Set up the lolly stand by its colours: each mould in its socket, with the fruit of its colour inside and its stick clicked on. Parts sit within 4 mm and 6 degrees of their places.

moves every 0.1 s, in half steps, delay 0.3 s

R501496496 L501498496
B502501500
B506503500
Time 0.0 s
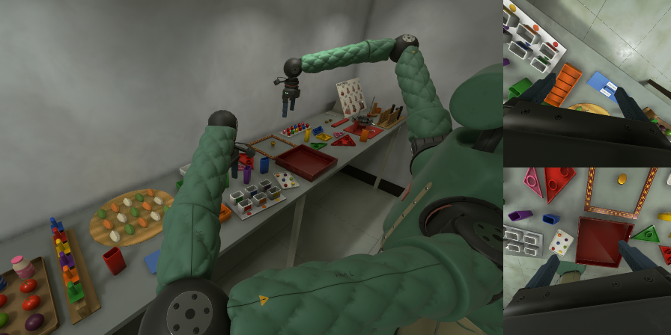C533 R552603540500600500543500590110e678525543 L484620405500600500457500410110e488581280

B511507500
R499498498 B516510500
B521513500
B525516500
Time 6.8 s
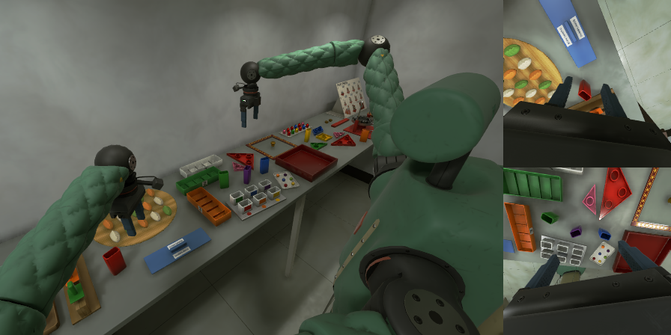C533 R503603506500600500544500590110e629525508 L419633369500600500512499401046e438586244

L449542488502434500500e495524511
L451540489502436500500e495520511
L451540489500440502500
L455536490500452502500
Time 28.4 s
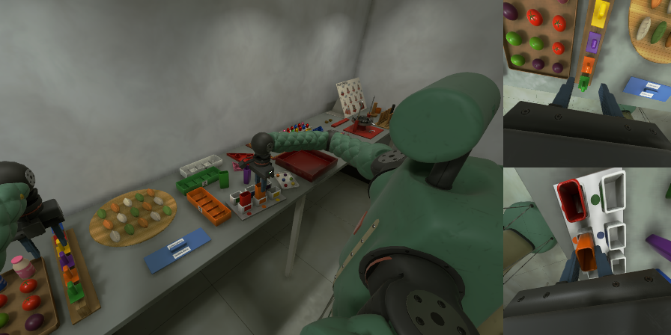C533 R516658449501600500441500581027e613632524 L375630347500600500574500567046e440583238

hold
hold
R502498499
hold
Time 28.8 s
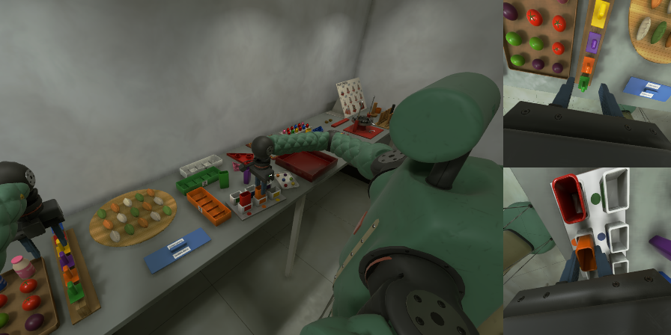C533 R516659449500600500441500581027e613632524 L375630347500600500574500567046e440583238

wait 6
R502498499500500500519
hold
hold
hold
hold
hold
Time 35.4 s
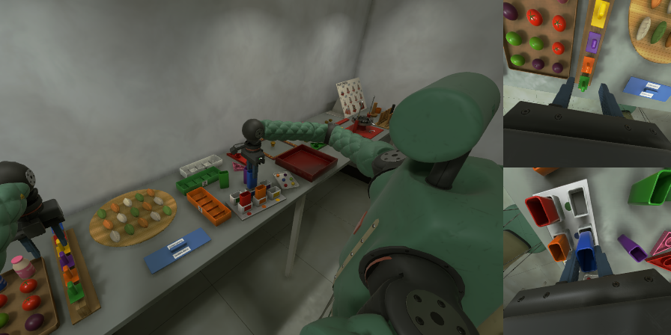C533 R507647463501600500442500581028e611623526 L375630347500600500574500567046e440583238

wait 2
R500500500
R500516498
R501536496
R500544498500500502500
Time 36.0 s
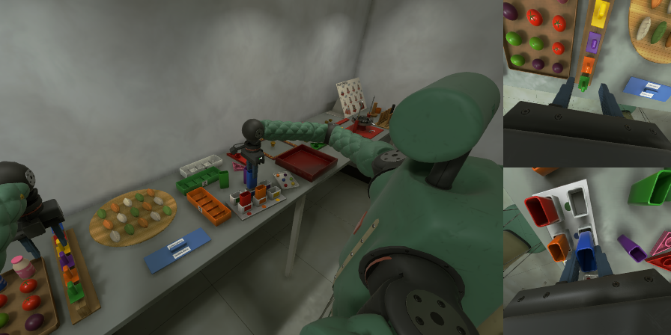C533 R507648463501600500442500581028e611623526 L375630347500600500574500567046e440583238

R500542498
R502532499
R502524499
R502512500
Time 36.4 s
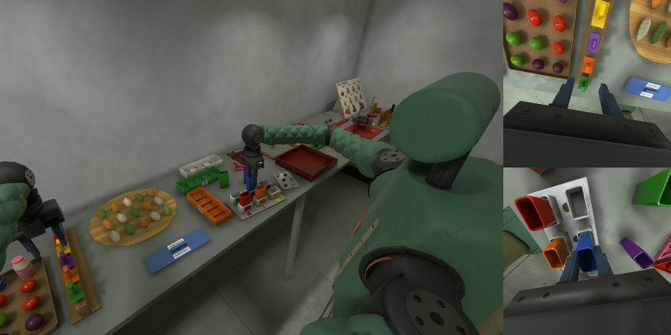C533 R506656463500600500442500581028e613626526 L375630347500600500574500567046e440583238

hold
hold
R502498499
hold
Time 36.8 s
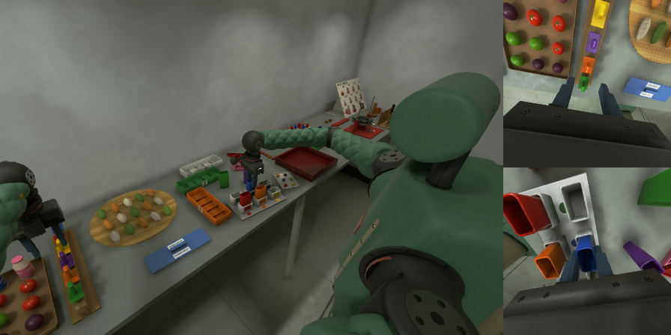C533 R506660463500600500442500581028e614628525 L375630347500600500574500567046e440583238

hold
hold
hold
hold
hold
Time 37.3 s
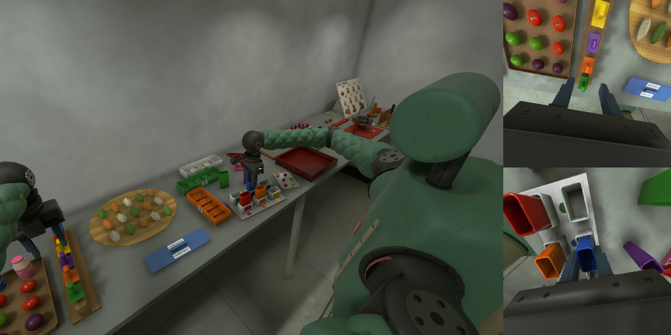C533 R506660463500600500442500581028e614628525 L375630347500600500574500567046e440583238

hold
R502498499500500500519
hold
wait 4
R500490500
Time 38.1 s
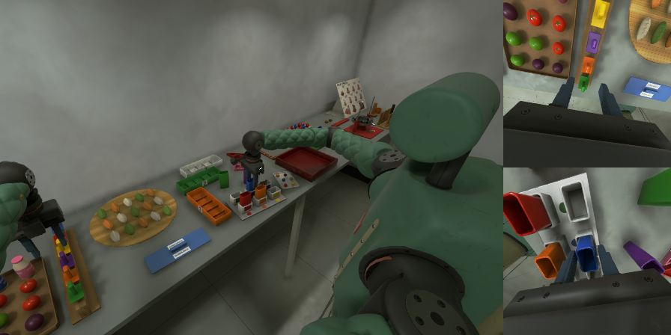C533 R507660462500600500442500581047e614628525 L375630347500600500574500567046e440583238

R500470500
R498448500
R491426504500506500500
R479424510500512500500e461478501
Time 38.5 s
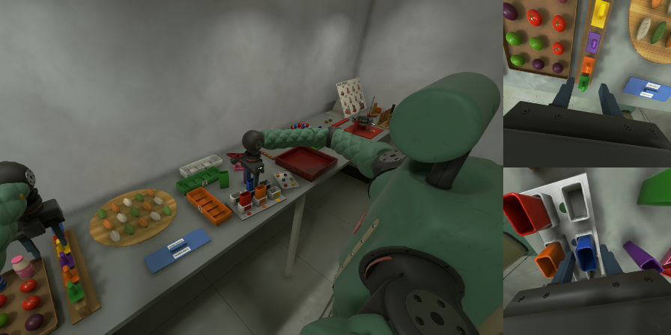C533 R506659463500600500442500581047e614627525 L375630347500600500574500567046e440583238

R461454518500516500500e458468503
R442490530500516500500e451482497
R423512542500518500500e441504490
R411522547500522500500e433518487
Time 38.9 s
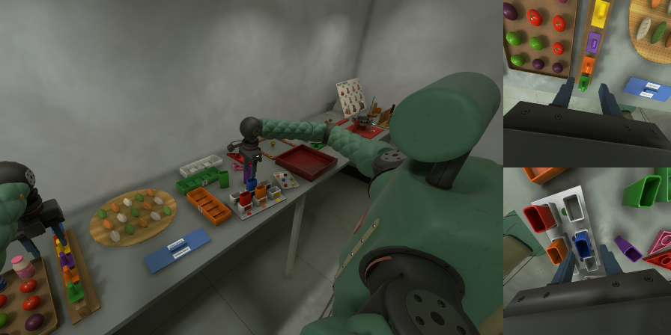C533 R501645465500600500448500585047e607621526 L375630347500600500574500567046e440583238

R409526547500522500500e430520484
R414524544500520500500
R435518534501514502500
R458512521
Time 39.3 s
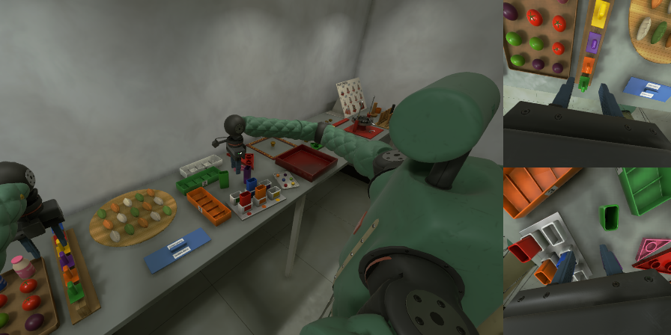C533 R486648474501600499460501592047e599621525 L375630347500600500574500567046e440583238

R481502510501502502500
hold
hold
R502498499
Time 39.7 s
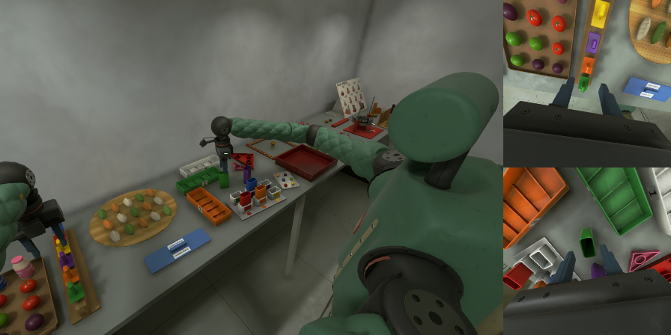C533 R473652481500600500468501595047e589624523 L375630347500600500574500567046e440583238

R502504499
R502526499
R502546500
R502546500
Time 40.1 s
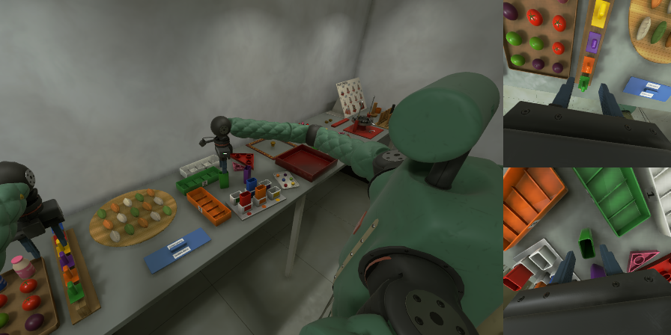C533 R473652481500600500468500595047e589624523 L375630347500600500574500567046e440583238

R504532501
hold
R502502499
hold
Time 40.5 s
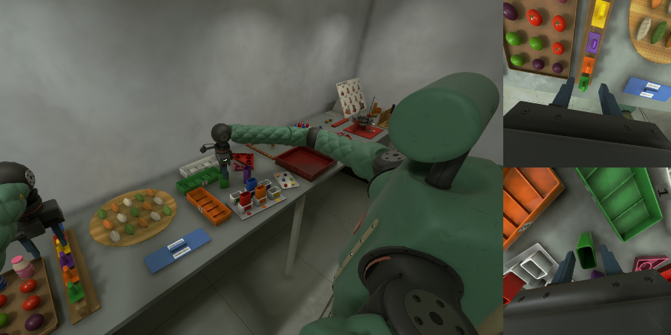C533 R473661481500600500468500595047e590627522 L375630347500600500574500567046e440583238

hold
R500498500500500500476
hold
R502496499
hold
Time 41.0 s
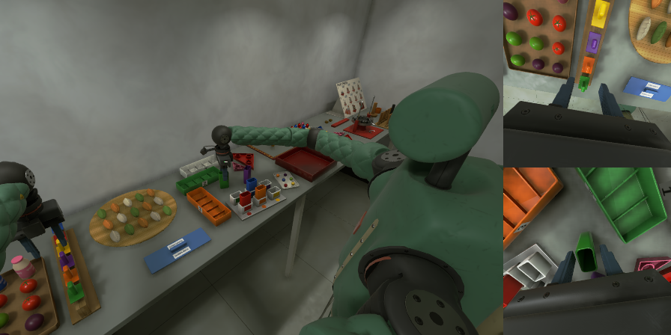C533 R473662481500600500468500595047e591628522 L375630347500600500574500567046e440583238

hold
hold
R502492500500500500494
R502474499
R506452493500496500500
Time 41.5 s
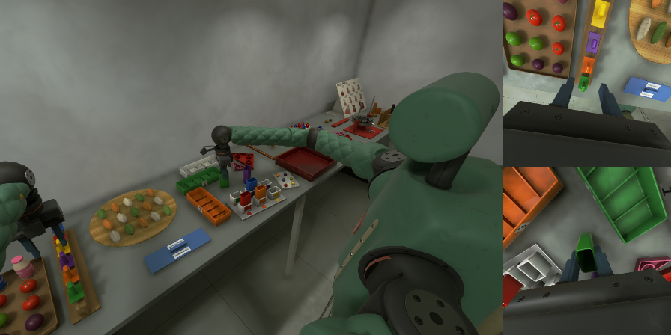C533 R473662481500600500468500595028e591628522 L375630347500600500574500567046e440583238

R516432475500488500500
R529424453500482500500e485470503
R543442430500478500500e494450509
R553466412500476500500e493464504
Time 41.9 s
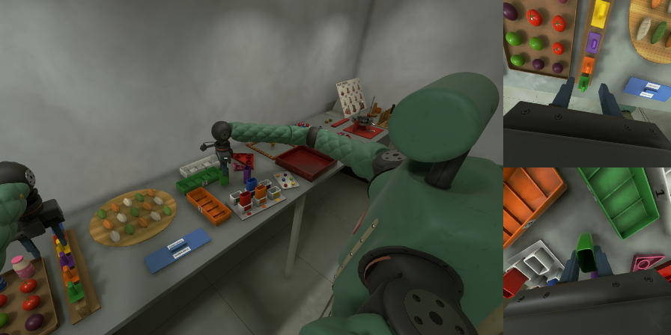C533 R474653478500600500464500593028e590625523 L375630347500600500574500567046e440583238

R557490406500476500500e490494498
R550504415499478498500
R540508435499484498500
R526506457
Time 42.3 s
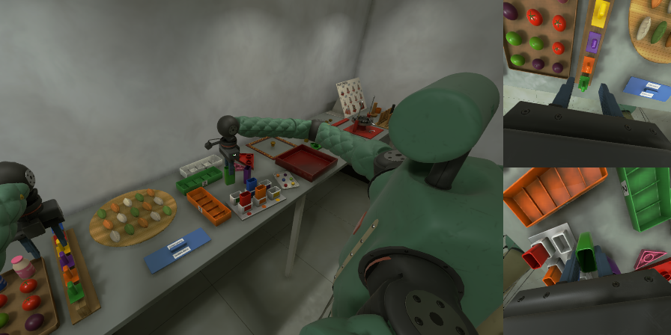C533 R483645464499600501450499587028e590618524 L375630347500600500574500567046e440583238

R515502479
R506498493
R502498499
hold
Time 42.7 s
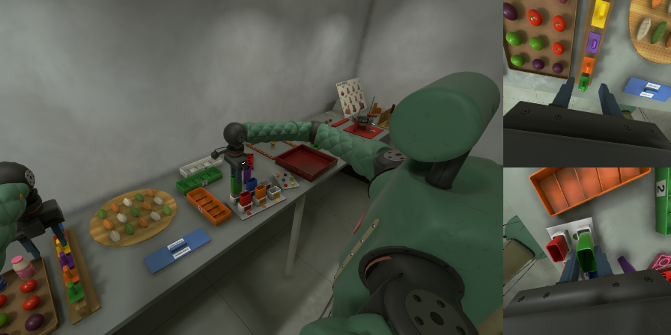C533 R490647451500600500442500582028e589619524 L375630347500600500574500567046e440583238

hold
R502500500500498502500
R502518499
R502536499500498500500
R502542499500498500500
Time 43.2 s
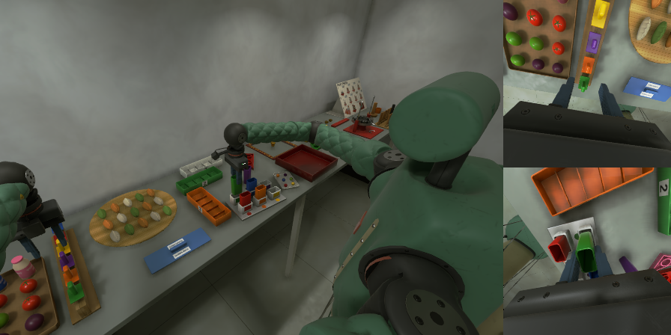C533 R490648451500600500442500581028e589620524 L375630347500600500574500567046e440583238

R502540499
R502534500
R502524500
R502512499
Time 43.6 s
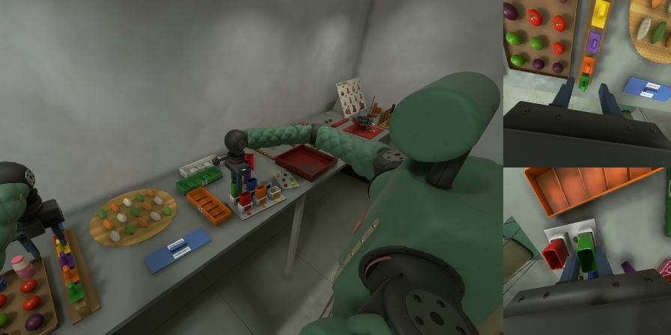C533 R490656451500600500441500581028e591624523 L375630347500600500574500567046e440583238

hold
hold
hold
R502498500500500500519
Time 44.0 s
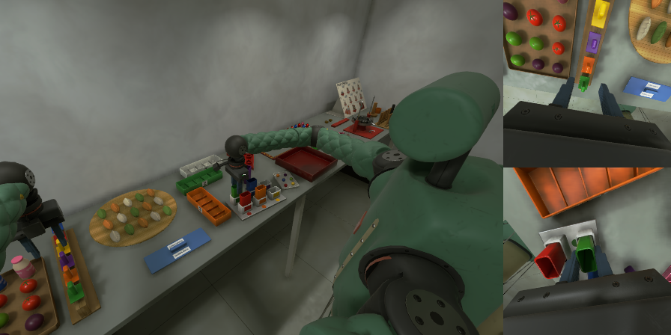C533 R490660451500600500441500581028e592625523 L375630347500600500574500567046e440583238

hold
hold
hold
R502484499
R502458499
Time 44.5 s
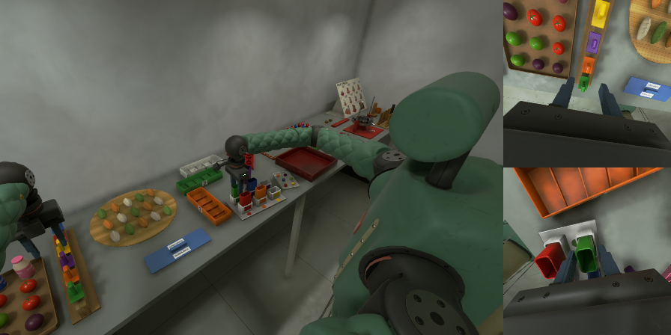C533 R490660451500600500441500581047e592625523 L375630347500600500574500567046e440583238

R503434507500492500500
R506420520500482500500e498466508
R513436542500474500500e518466510
R519470568500468500500
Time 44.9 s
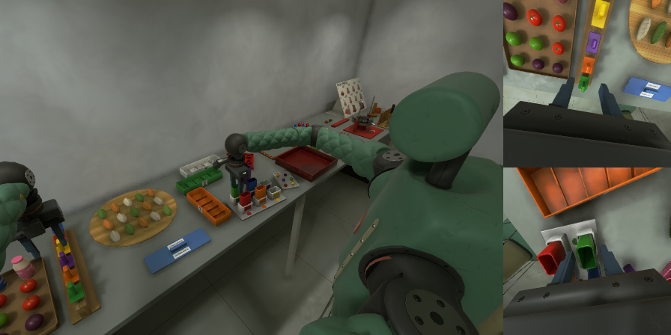C533 R490654451500600500440500580047e591622523 L375630347500600500574500567046e440583238

R524504590500462500500
R527520605500458500500
R530524610500458500500
R529524607500458500500
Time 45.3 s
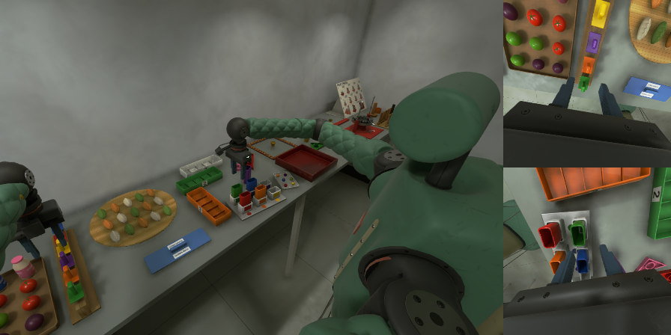C533 R493645462500600500425500566047e601616526 L375630347500600500574500567046e440583238

R524520592502466500500
R518514566502480500500
R510506537502490500500
R504500511
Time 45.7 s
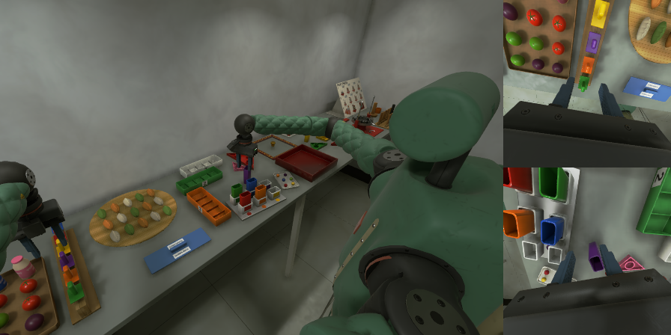C533 R498650483500600499410500543047e615615528 L375630347500600500574500567046e440583238

hold
hold
R502496499
hold
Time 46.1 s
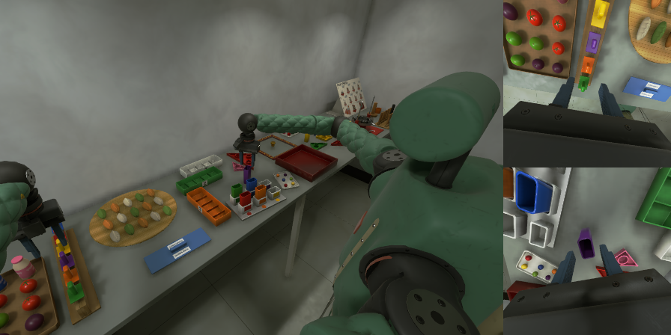C533 R501652492500600500406500533047e621614528 L375630347500600500574500567046e440583238

R502500499
R503522497e492504500
R503544497
R502544499
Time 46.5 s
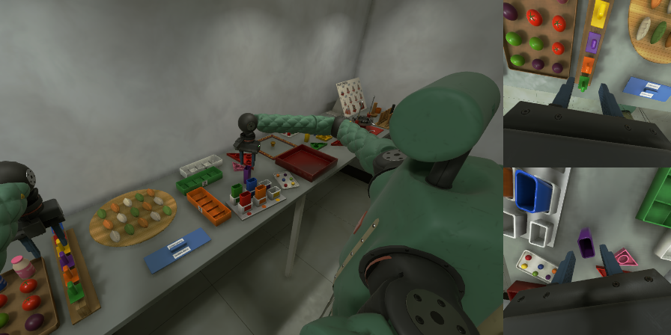C533 R501652492500600500406500534047e621614528 L375630347500600500574500567046e440583238

R502534499
R502518499
hold
hold
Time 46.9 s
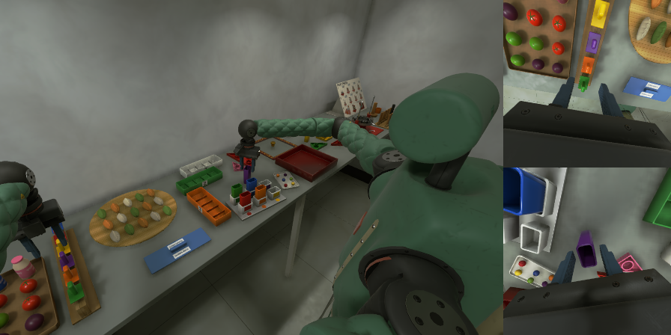C533 R501662492500600500406500534047e622616528 L375630347500600500574500567046e440584238

hold
hold
R501496496
hold
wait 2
